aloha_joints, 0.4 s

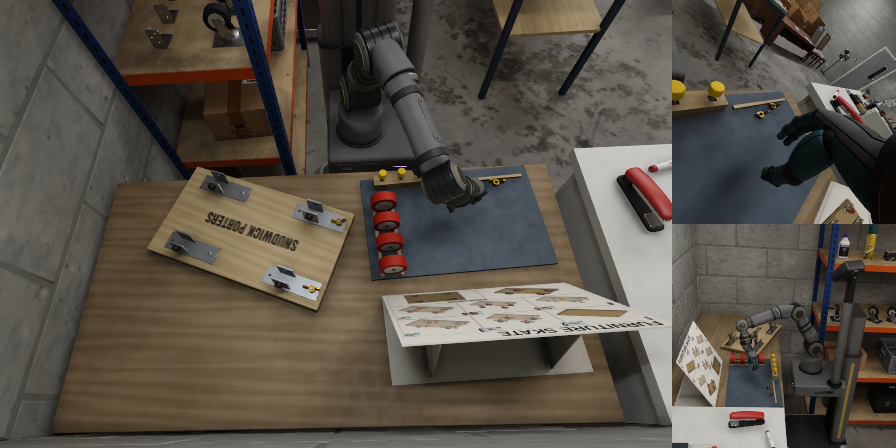R joints -12 21 7 85 34 82 -106, 414 219 101, 0 -1 -100, -46 89 -1, 42, tips 13 12 105, 20 66 106, 5 67 105. Torso joints 410. Base. Camera 842 -33 890, -44 -4 -90, 1 100 -5
[-0.206, 0.372, 0.129, 1.480, 0.590, 1.429, -1.847, 0.52, 0.013, 0.012, 0.105, 0.020, 0.066, 0.106, 0.005, 0.067, 0.105, 0.410, 0.000, 0.000, 0.000]

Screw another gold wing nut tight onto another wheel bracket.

[-0.369, 0.550, 0.293, 1.261, 0.360, 1.739, -2.203, 0.52, 0.013, 0.013, 0.105, 0.020, 0.066, 0.105, 0.005, 0.067, 0.105, 0.410, 0.000, 0.000, 0.000]
